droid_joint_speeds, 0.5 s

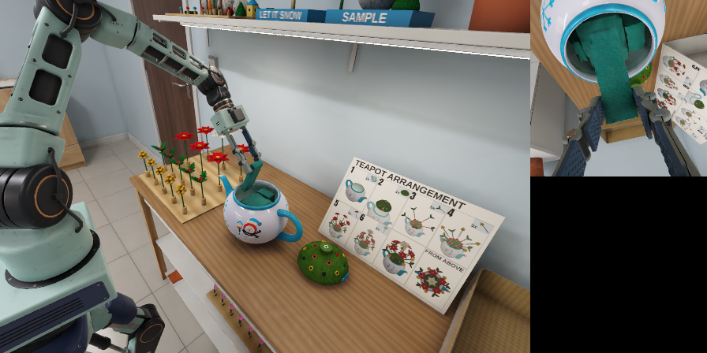R joints -54 40 -41 95 -16 60 -73, 539 42 279, 12 -62 -78, 98 18 1, 41. Torso joints 385. Base. Camera 136 -513 666, 54 65 -53, 78 -62 4

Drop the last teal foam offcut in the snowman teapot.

[-0.01, 0.20, 0.10, 0.00, 0.05, -0.12, 0.15, 0.71, 0.000, 0.000, 0.000, 0.000]
